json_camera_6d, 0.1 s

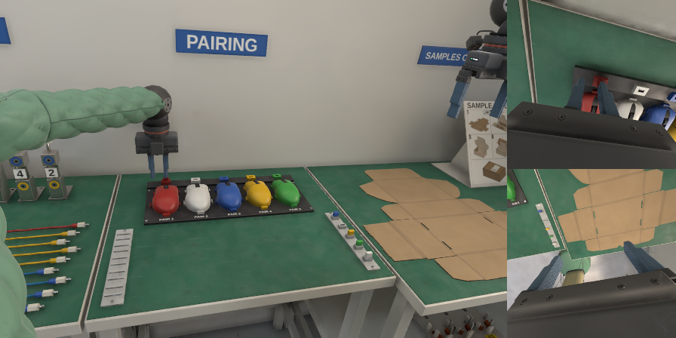R 481 -124 692, -8 89 45, 96 -5 27, 110. L -272 12 926, -7 89 44, 97 -4 24, 25. Base. Camera 494, 8 -89 -45
{"right": {"position": [0.481, -0.124, 0.692], "rotation": [-0.266, -0.450, 0.853, 0.961, -0.050, 0.273], "gripper": 0.110}, "left": {"position": [-0.272, 0.012, 0.926], "rotation": [-0.236, -0.448, 0.862, 0.969, -0.045, 0.242], "gripper": 0.025}, "base": [0.000, 0.000, 0.000]}

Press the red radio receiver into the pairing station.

{"right": {"position": [0.480, -0.124, 0.693], "rotation": [-0.266, -0.447, 0.854, 0.961, -0.050, 0.273], "gripper": 0.110}, "left": {"position": [-0.273, 0.027, 0.933], "rotation": [-0.237, -0.441, 0.866, 0.969, -0.039, 0.245], "gripper": 0.025}, "base": [0.000, 0.000, -0.001]}
